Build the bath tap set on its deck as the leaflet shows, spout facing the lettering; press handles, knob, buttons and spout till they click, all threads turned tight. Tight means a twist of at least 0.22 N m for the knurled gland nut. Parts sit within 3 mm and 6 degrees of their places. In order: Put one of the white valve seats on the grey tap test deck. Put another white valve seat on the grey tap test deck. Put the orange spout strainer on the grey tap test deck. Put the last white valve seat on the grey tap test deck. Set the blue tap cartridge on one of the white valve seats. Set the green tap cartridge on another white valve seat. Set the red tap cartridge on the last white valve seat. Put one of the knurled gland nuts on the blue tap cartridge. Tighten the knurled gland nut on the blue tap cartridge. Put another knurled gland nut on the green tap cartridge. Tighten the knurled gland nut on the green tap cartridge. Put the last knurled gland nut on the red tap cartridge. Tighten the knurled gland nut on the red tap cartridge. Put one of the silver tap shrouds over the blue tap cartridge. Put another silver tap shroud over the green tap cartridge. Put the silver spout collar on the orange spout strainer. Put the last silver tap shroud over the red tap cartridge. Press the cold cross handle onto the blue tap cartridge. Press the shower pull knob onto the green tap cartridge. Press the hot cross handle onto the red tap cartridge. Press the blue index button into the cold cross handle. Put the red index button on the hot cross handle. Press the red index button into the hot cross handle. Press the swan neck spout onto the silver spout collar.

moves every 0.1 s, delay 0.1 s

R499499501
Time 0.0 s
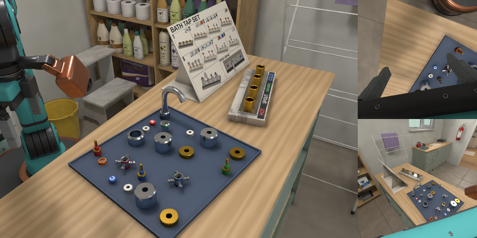C535 R413608389500600500502500600110

B505500500
B517501500
B533503500
B546504500
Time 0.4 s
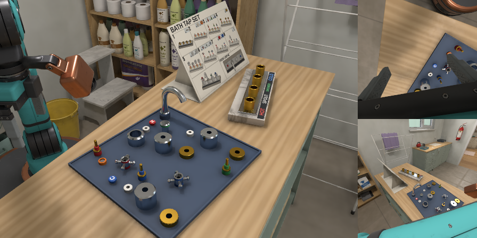C535 R417608389500600500502500600110

B553504500
B551504500
B542503500
B528502500
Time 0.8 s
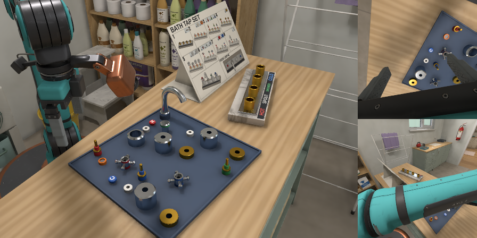C535 R439609391500600500502500600110

hold
R497498501
hold
hold
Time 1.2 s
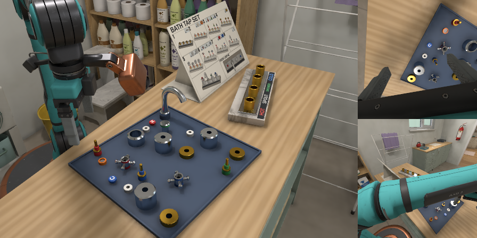C535 R443608391500600500502500600110

hold
hold
hold
R504509502500501500460
R509521503500503500460
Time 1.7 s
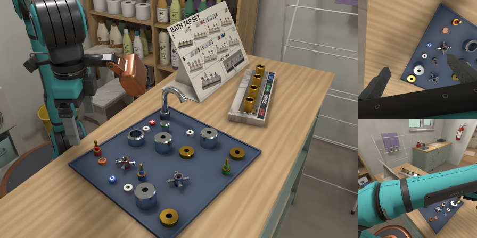C535 R443608391500600500502500600110

R516536505500506500460
R520546506500508500460
R523552507500511500469
R525556507500512500500
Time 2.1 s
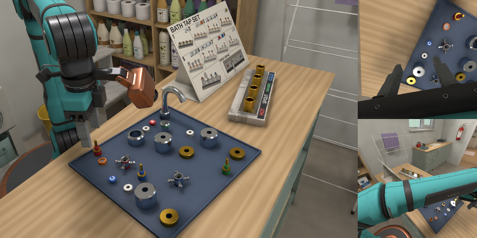C535 R448618392499600500507500600049

R525557507500513499500
R525557507499512499500
R523556507499511499500
R520553507499508499500
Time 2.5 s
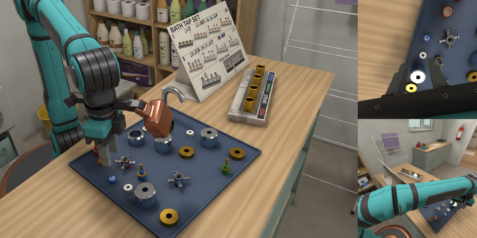C535 R456636394499600501520500598039

R515546506500506500500
R510537504
R505524502
hold
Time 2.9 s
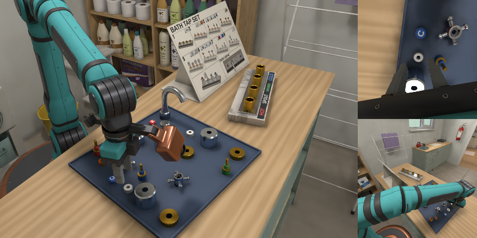C535 R462652395499600500528500596039

hold
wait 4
R499498502
R498497502
hold
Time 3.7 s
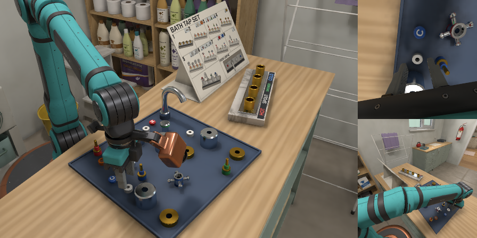C535 R462655395499600500528500596039

hold
hold
hold
R500509500
R501518500
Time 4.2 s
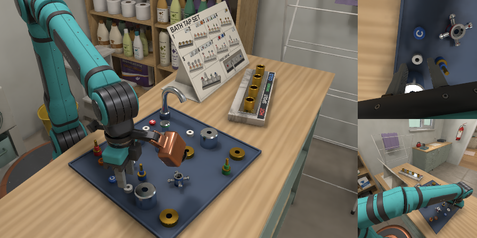C535 R462655396499600500528500596039

R501524500
R500522500
R499515501
hold
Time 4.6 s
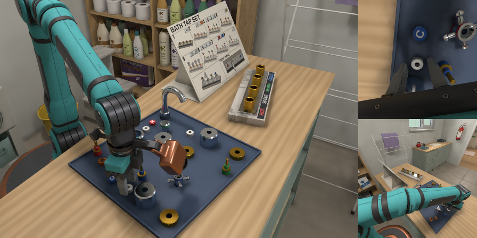C535 R463662395499600500528500596039

hold
hold
hold
R499499501500500499461
hold
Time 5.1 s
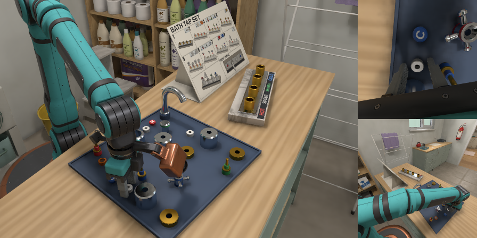C535 R462663395499600500528500596039

hold
hold
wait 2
R499484501
R500469502
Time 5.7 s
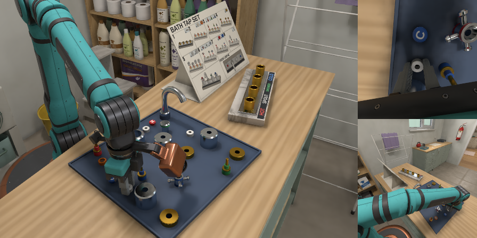C535 R462663395500600500528500596022

R503449506
R509437513
R519439527
R530449542
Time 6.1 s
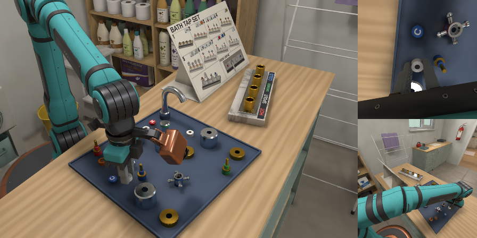C535 R464651397500600500528500596022

R540466555500501500500
R546480563
R549490568
R550495569
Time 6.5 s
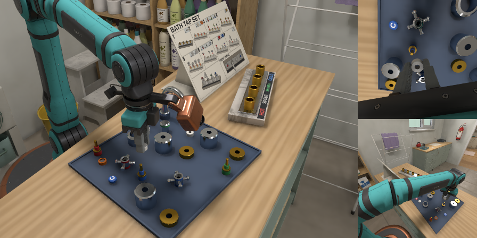C535 R475638411500600500529500596022

R551496569
R551496569
R551496569501501500500
R550497570
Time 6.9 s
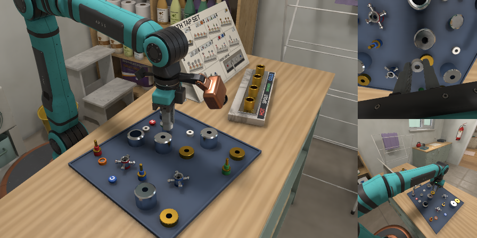C535 R491637432499600499529501596022

R550497570
R550497570501501499500
R551497570
R551497569
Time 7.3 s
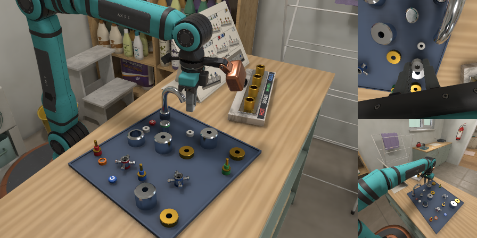C535 R508636454499600500530501595022

R551497570500501499500
R551497569
R551497570
R551497569501501500500
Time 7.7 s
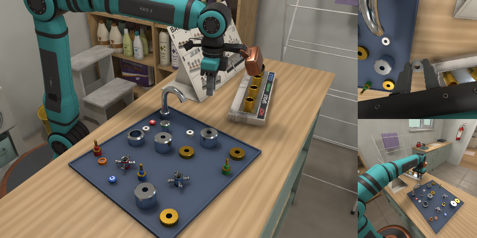C535 R524635475500600499531501595022

R551497569
R551497569
R551497569501501499500
R551497570
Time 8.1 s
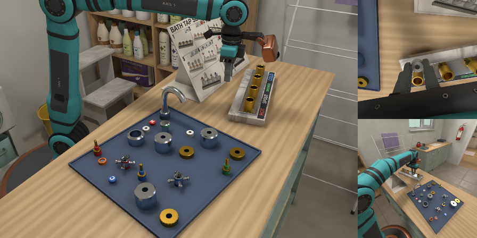C535 R541634496499600499532501595022

R551497569
R551498569
R551498569501501500500
R551498569
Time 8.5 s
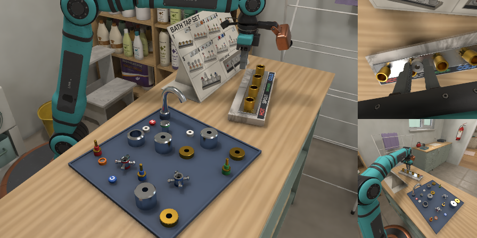C535 R557633518500600500532500595022

R549499566
R545503561
R535509548
R525514534
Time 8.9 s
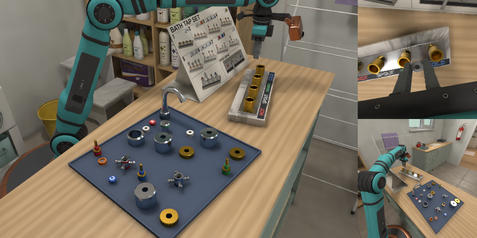C535 R573633539499600500533500594022

R513512519
R506507508
hold
hold
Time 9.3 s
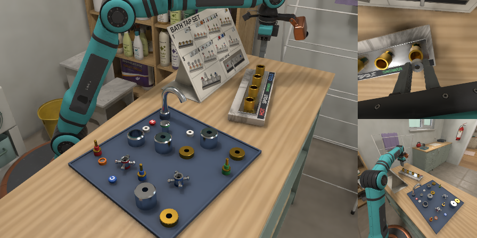C535 R580637547500600500533500594022

hold
R499499500
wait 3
R499499498
hold
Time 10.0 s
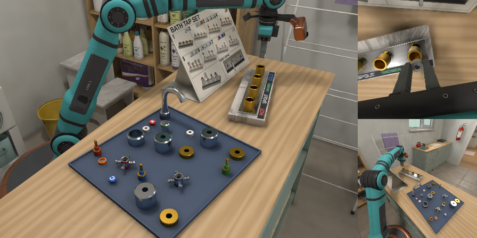C535 R580637548500600500533500594022

hold
hold
hold
R498506498
R497515496
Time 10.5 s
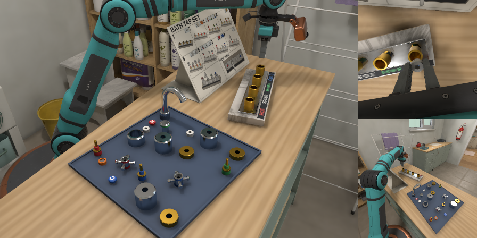C535 R580637547500600500533500594022

R497522495
R497524497
R498520498
R498514499
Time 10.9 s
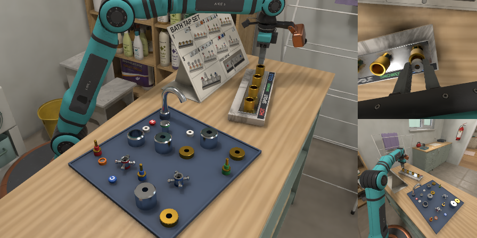C535 R579644546500600500533500594022

R499508499
hold
hold
hold
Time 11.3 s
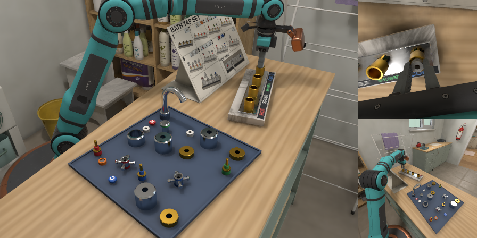C535 R579647546500600500533500594022

R499499500500500500516
hold
hold
hold
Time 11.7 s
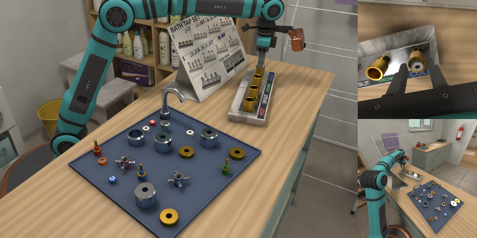C535 R579648546500600500533500594038

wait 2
R495489494500501500500
R488479486500503500500
R476474470500506500500
R464475456500509499500
R455480445500513500500
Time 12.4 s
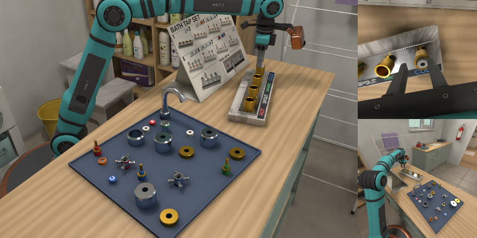C535 R576643543499600500536500593038

R450484439500516500500
R448487436500518500500
R448489435499520500500
R447489435499521500500
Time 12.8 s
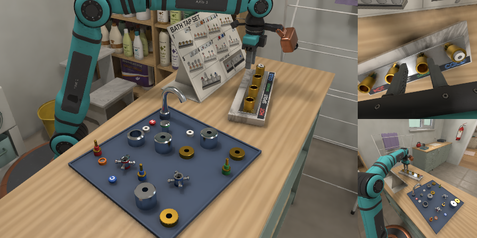C535 R562638525500600501550499587038

R447489436499523500500
R447489436499523500500
R447488436499524501500
R447488435499523501500
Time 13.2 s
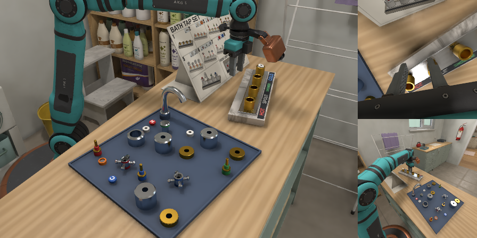C535 R545635505500600501569499572038

R447488435500523501500
R447489436499522500500
R447489436499521500500
R447491436499520500500
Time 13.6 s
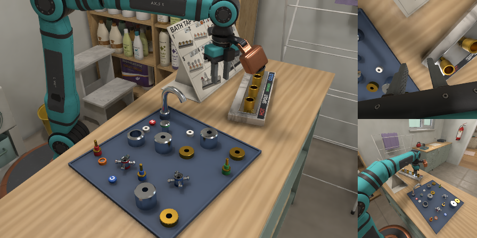C535 R529632484500600501585499552038

R447495436499518501500
R451511441499515501500
R457529449499511501500
R470548464499507501500
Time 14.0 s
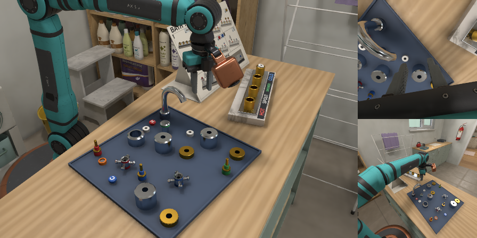C535 R512630464501600501594499534038

R482558478499504500500
R491556490
R496547497
R498530500
